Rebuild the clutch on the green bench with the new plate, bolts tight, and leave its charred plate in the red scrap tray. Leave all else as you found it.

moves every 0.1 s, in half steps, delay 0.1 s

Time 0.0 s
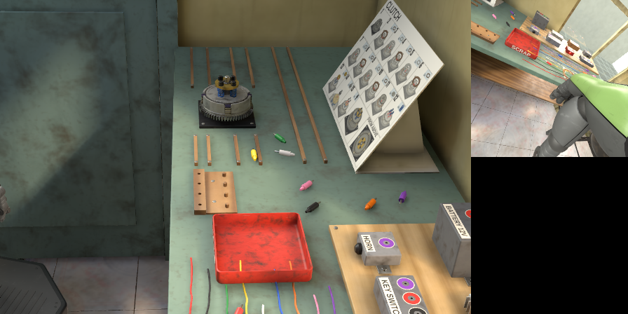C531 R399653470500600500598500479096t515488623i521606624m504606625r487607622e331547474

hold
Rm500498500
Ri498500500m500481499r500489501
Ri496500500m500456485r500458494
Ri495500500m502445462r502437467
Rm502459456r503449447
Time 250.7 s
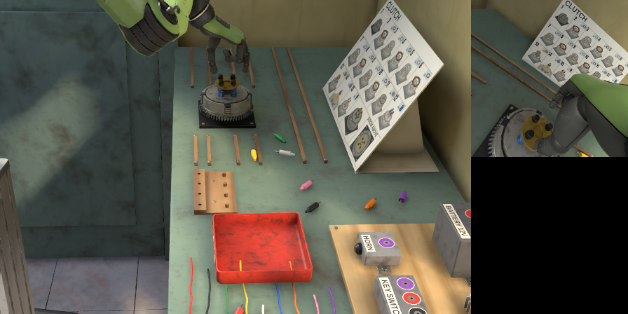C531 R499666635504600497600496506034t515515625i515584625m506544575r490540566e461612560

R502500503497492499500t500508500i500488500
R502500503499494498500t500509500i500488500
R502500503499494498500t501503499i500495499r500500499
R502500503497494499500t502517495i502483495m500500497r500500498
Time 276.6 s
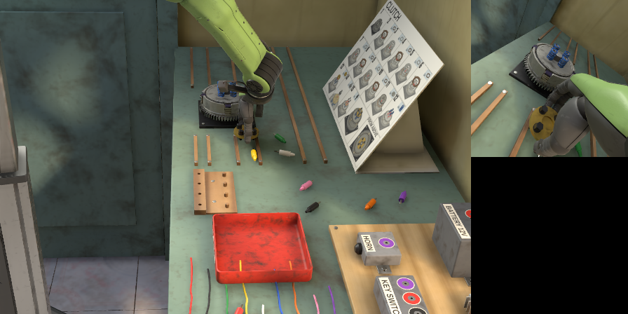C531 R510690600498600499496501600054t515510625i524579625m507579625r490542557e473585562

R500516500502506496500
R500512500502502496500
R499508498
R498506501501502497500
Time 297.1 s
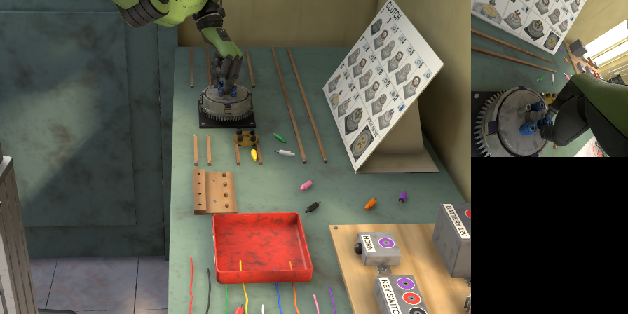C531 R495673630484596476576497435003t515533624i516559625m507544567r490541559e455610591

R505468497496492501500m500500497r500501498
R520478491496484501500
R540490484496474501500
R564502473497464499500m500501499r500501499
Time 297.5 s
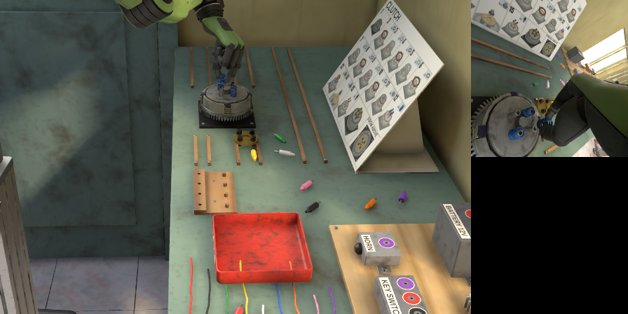C531 R497668629485595473580495440004t515533624i516559625m507544564r490542557e457610589

R578510468496454498500
R580520464496448498500
R570532468496446498500
R558552475498444501500
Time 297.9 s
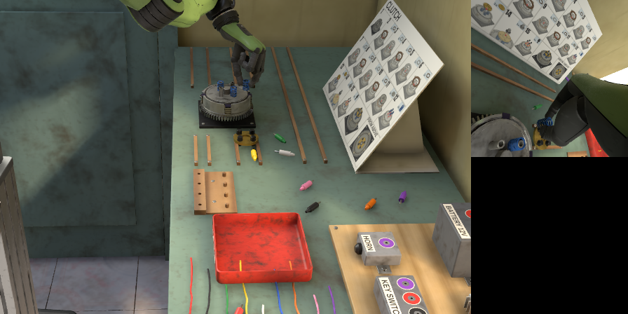C531 R512670623495594467594494467004t516533623i516559625m507545563r490543556e463608580

R547568480502444503500
R535576483505444504500
R524572486508450504500
R510556490508464504500
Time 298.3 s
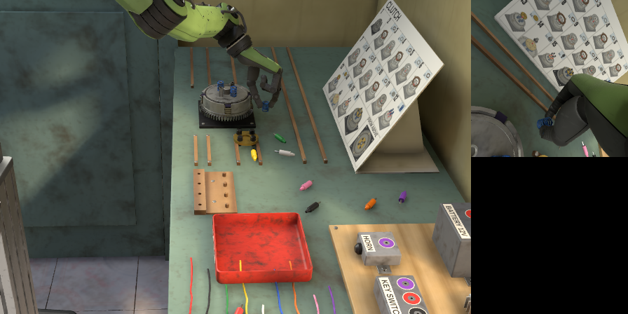C531 R523683618506594467600495506004t516533623i516559625m507545563r490543556e464608571

R502538496505478504500
R500522500
R498514501
R498506501503500501500
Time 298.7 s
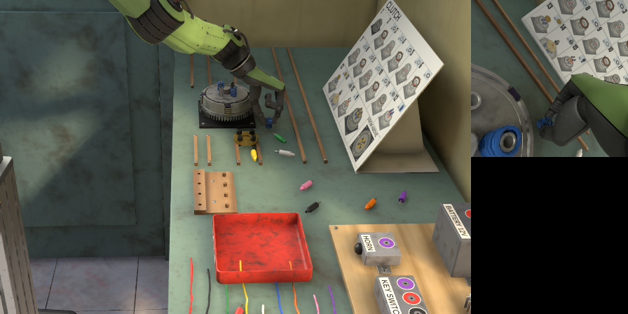C531 R524692617509596472597498524004t516533623i516559625m507545563r490543556e463609568

hold
R500498500500500500500
R500498500
R500500500
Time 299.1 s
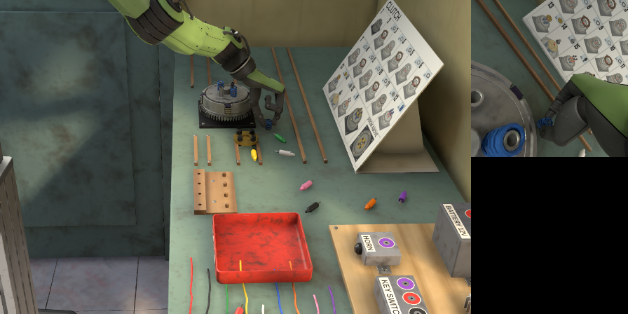C531 R524692617509596473597498525004t516533623i516559625m507545563r490543556e463609568

Rt500507498i501493498
Rt500502499i500498499
Rt500499500i500501500
Rt500498500i500502500
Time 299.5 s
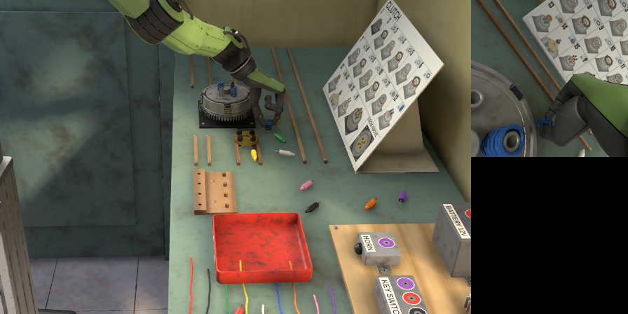C531 R524692617509596473597498525005t515532623i516560625m507545563r490543556e463609569

Rt500497500i500503500
Rt500498500i500502500
Ri500502500m500500502r500499502
Rt500499500i500502500m500499505r500499505
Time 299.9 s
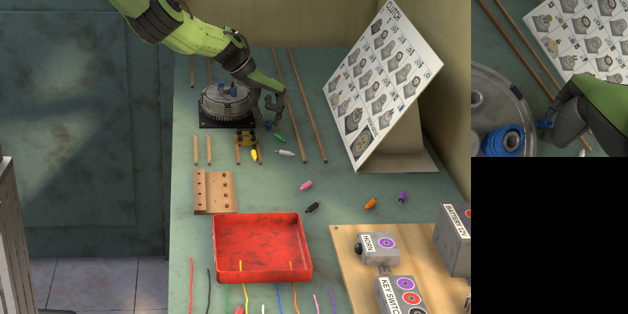C531 R524692617509596473597498525009t515529624i516563625m507545564r490542556e463609569

Rt500498501i500502501m500499504r500499506
Rm499499507r500499506
R500498500i499501500r500499505
R500492500m500500505r500499504
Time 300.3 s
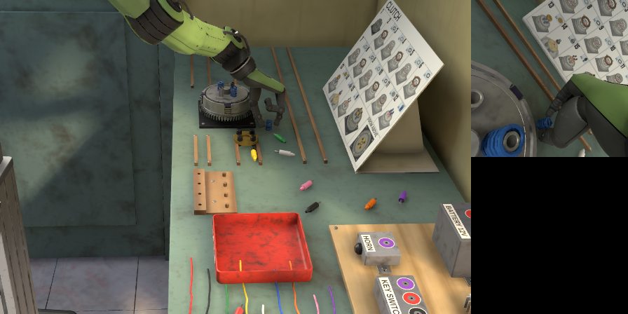C531 R524692617509596473597498525012t515528624i516566626m506543570r490541563e463609569

R500486500499500498500
R497478499499500496500m500501502
R496468501498500494500
R492458506495496493500
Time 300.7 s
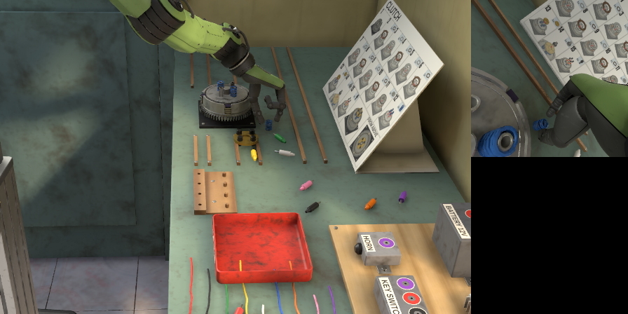C531 R524689617511595472597496524012t515527624i515566625m507543573r490540566e464609567

R485450510494494495500
R469442519494488495500
R455438526495484493500
R441446534499478498500
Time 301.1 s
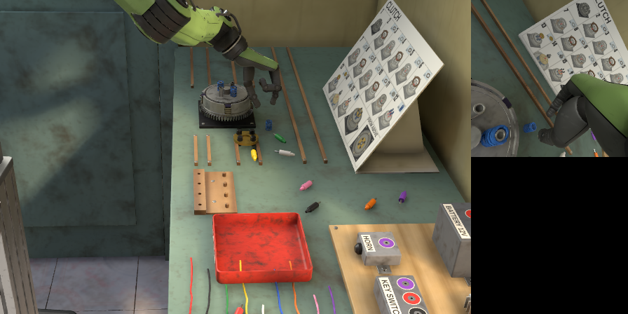C531 R520678620517594470595493531012t515527624i515566625m506544574r490540566e467606562

R431462538499478503500
R432480539502478506500
R439494535501480509500
R455506526502484506500
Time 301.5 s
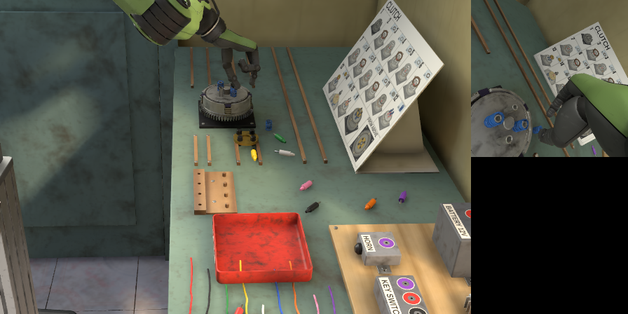C531 R507671627520594473589494545012t515527624i515566625m506544574r490540566e467605558

R473514517502490506500
R488522508502494506500
R497526502501496504500
R498524501
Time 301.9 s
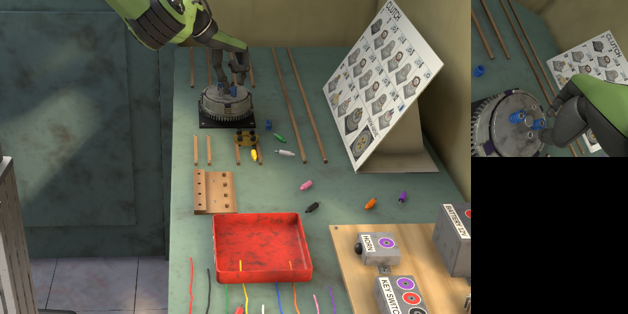C531 R502674630518595475586497551012t515527624i515566625m506544574r490540566e464607558

R500516500499500503500
R500508500
hold
hold
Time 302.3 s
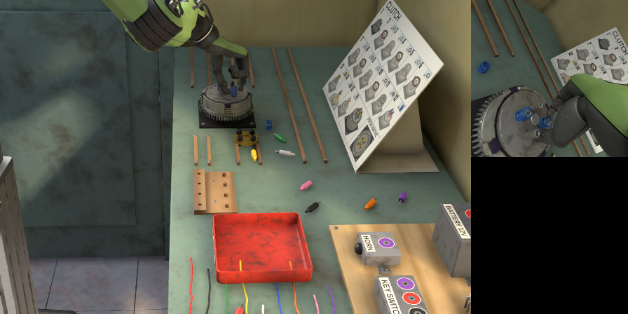C531 R502677630517595475586499552012t515527624i515566625m506544574r490540566e463609558

hold
Rt500506500i501495500
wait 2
Rt500503499i500497499
Rt501507498i501493498m500500498r500500498
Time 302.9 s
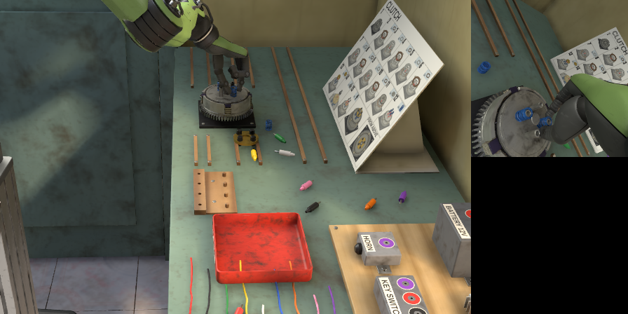C531 R502677630517595475586499552006t515532625i516562625m506544574r490540566e463609559

Rt501511496i501489496m500500497r500500497
Ri501490497m500500497
Rm500500497r500500497
R500496500m500500497r500500497
